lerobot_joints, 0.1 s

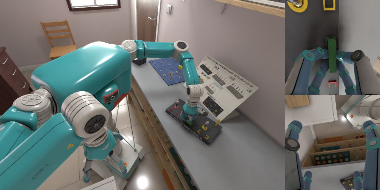R joints 82 69 -43 124 113 -109 -12, 339 -247 324, 0 0 -100, 0 100 0, 126, tips 0 -73 123, 72 0 123, 0 72 123, -72 0 123. L joints 76 58 -86 96 -93 62 -8, 503 241 63, 11 -12 -99, 45 -88 16, 16, tips 0 15 123, 16 0 123, 0 -15 123, -15 0 123. Torso joints 426. Base. Camera 516 -326 745, -37 61 -70, 85 53 2
{"right_j1.pos": 81.5, "right_j2.pos": 69.5, "right_j3.pos": -42.7, "right_j4.pos": 124.2, "right_j5.pos": 113.4, "right_j6.pos": -108.8, "right_j7.pos": -12.1, "right_grip.pos": 100, "right_thumb_x.pos": 0.0, "right_thumb_y.pos": -72.6, "right_thumb_z.pos": 123.2, "right_index_x.pos": 72.4, "right_index_y.pos": 0.0, "right_index_z.pos": 123.3, "right_middle_x.pos": 0.0, "right_middle_y.pos": 72.4, "right_middle_z.pos": 123.3, "right_ring_x.pos": -72.4, "right_ring_y.pos": 0.0, "right_ring_z.pos": 123.3, "left_j1.pos": 76.0, "left_j2.pos": 58.0, "left_j3.pos": -85.5, "left_j4.pos": 96.1, "left_j5.pos": -93.4, "left_j6.pos": 62.1, "left_j7.pos": -8.4, "left_grip.pos": 13, "left_thumb_x.pos": 0.0, "left_thumb_y.pos": 14.5, "left_thumb_z.pos": 122.7, "left_index_x.pos": 15.9, "left_index_y.pos": 0.0, "left_index_z.pos": 122.6, "left_middle_x.pos": 0.0, "left_middle_y.pos": -15.4, "left_middle_z.pos": 122.7, "left_ring_x.pos": -14.8, "left_ring_y.pos": 0.0, "left_ring_z.pos": 122.8, "t1.pos": 426.4, "forward.pos": 0.0, "left.pos": 0.0, "turn_left.pos": 0.0}

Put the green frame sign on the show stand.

{"right_j1.pos": 81.5, "right_j2.pos": 69.5, "right_j3.pos": -42.7, "right_j4.pos": 124.1, "right_j5.pos": 113.4, "right_j6.pos": -108.8, "right_j7.pos": -12.1, "right_grip.pos": 100, "right_thumb_x.pos": 0.0, "right_thumb_y.pos": -72.5, "right_thumb_z.pos": 123.2, "right_index_x.pos": 72.3, "right_index_y.pos": 0.0, "right_index_z.pos": 123.3, "right_middle_x.pos": 0.0, "right_middle_y.pos": 72.3, "right_middle_z.pos": 123.3, "right_ring_x.pos": -72.3, "right_ring_y.pos": 0.0, "right_ring_z.pos": 123.3, "left_j1.pos": 74.7, "left_j2.pos": 60.0, "left_j3.pos": -85.7, "left_j4.pos": 99.8, "left_j5.pos": -98.2, "left_j6.pos": 58.3, "left_j7.pos": -5.2, "left_grip.pos": 1, "left_thumb_x.pos": 0.0, "left_thumb_y.pos": 10.3, "left_thumb_z.pos": 120.6, "left_index_x.pos": 9.9, "left_index_y.pos": 0.0, "left_index_z.pos": 120.1, "left_middle_x.pos": 0.0, "left_middle_y.pos": -8.2, "left_middle_z.pos": 119.6, "left_ring_x.pos": -7.1, "left_ring_y.pos": 0.0, "left_ring_z.pos": 119.0, "t1.pos": 426.4, "forward.pos": -0.2, "left.pos": 0.0, "turn_left.pos": 0.0}
